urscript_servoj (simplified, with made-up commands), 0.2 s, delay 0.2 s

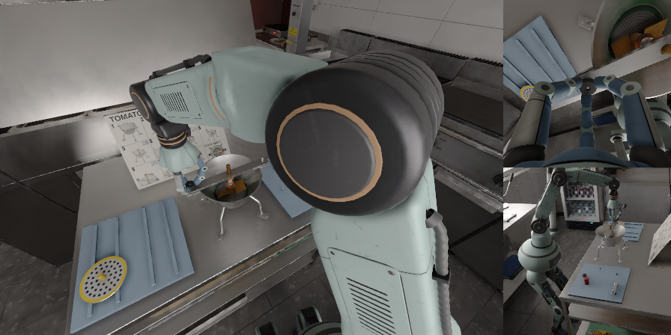R joints -31 18 84 -5 70 168, 437 254 213, 0 0 -100, -72 -69 0, 20, tips 0 -17 146, 16 10 145, -17 8 146. Torso joints 243. Base. Camera 51 187 632, 67 -20 -71, -29 -96 0
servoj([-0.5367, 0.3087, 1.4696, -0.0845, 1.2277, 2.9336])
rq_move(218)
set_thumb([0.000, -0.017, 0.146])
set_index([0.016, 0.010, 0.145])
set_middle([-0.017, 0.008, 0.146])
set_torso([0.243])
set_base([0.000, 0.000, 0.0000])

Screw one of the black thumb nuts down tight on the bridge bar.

servoj([-0.5381, 0.3099, 1.4704, -0.0904, 1.2305, 2.8993])
rq_move(243)
set_thumb([0.000, -0.015, 0.145])
set_index([0.014, 0.009, 0.144])
set_middle([-0.015, 0.007, 0.145])
